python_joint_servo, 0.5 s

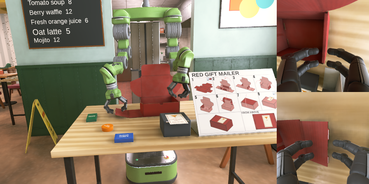R joints 13 -25 78 38 47 -114 114, 461 -242 19, 0 16 -99, 2 -99 -16, 47, tips 18 -32 131, 18 32 131, -18 31 131, -18 -31 131. L joints -5 -13 56 67 67 -142 -23, 485 118 96, 0 -19 -98, -5 98 -19, 20, tips 18 18 131, 18 -18 131, -18 -18 131, -18 18 130. Torso joints 720. Base. Camera 1499 -174 368, -97 6 -22, 7 100 -4
right.servo_j([0.220, -0.438, 1.355, 0.667, 0.812, -1.984, 1.988])
right.gripper.move(0.047)
right.move_thumb(0.018, -0.032, 0.131)
right.move_index(0.018, 0.032, 0.131)
right.move_middle(-0.018, 0.031, 0.131)
right.move_ring(-0.018, -0.031, 0.131)
left.servo_j([-0.079, -0.218, 0.985, 1.176, 1.161, -2.472, -0.408])
left.gripper.move(0.020)
left.move_thumb(0.018, 0.018, 0.131)
left.move_index(0.018, -0.018, 0.131)
left.move_middle(-0.018, -0.018, 0.131)
left.move_ring(-0.018, 0.018, 0.130)
torso.move(0.720)
base.move(0.000, 0.000, 0.000)

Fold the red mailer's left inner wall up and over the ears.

right.servo_j([0.219, -0.442, 1.353, 0.671, 0.807, -1.979, 1.986])
right.move_index(0.018, 0.031, 0.131)
right.move_ring(-0.018, -0.032, 0.130)
left.servo_j([-0.078, -0.179, 0.842, 1.200, 1.055, -2.327, -0.563])
left.gripper.move(0.011)
left.move_thumb(0.018, 0.011, 0.131)
left.move_index(0.018, -0.016, 0.131)
left.move_middle(-0.018, -0.010, 0.131)
left.move_ring(-0.018, 0.010, 0.130)
